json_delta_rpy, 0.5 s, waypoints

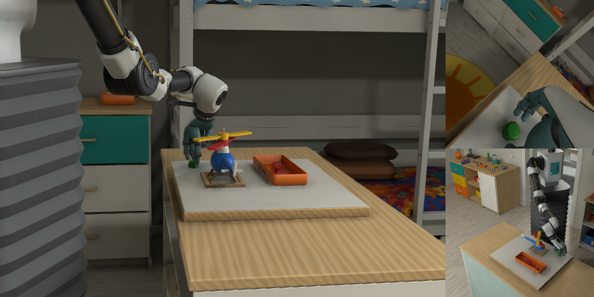R 578 -189 53, 0 0 -100, 76 65 0, 42, tips 15 19 124, 24 76 126, 6 75 125, -10 40 66, -21 39 59. Base. Camera -952 -856 419, 92 35 -20, 36 -93 2

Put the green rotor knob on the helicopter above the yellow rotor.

{"arm": {"position": {"x": -0.1, "y": -0.6, "z": -13.5}, "rotation": {"roll": 0.0, "pitch": 0.0, "yaw": 0.3}, "grip": 0.39, "thumb": {"thumb_x": 0.0, "thumb_y": 4.9, "thumb_z": 0.0}, "index": {"index_x": 0.0, "index_y": -5.5, "index_z": 0.0}, "middle": {"middle_x": 0.0, "middle_y": -5.0, "middle_z": 0.0}, "ring": {"ring_x": -0.1, "ring_y": 0.2, "ring_z": -0.4}, "little": {"little_x": 0.2, "little_y": 0.0, "little_z": -0.3}}, "base": {"forward": 0.1, "left": 0.0, "turn_left": 0.0}}
